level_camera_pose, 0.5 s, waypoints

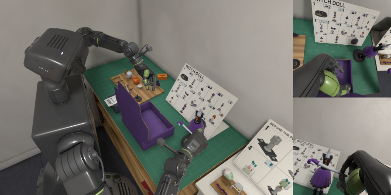R 211 709 517, 27 66 70, 68 -65 35, 0, tips 18 37 106, 19 53 108, 7 45 63, -10 43 56, -22 42 51. L 16 640 771, 13 61 -78, -60 -58 -55, 21, tips 15 -20 125, 15 -68 126, 6 -44 74, -10 -40 66, -21 -39 60. Base. Camera 954, -1 68 74, 100 1 0
R553677379527566570568435535000t500500500i500500500m500500500r500500500l500500500 L504660443513561422440442445021t500500500i500500500m500500500r500500500l500500500 B500500500

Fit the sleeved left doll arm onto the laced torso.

R547678379530563572567432531001t501505497i500495497 L512663432520546413464421450014t500494500i500501500r500500501 B500501500
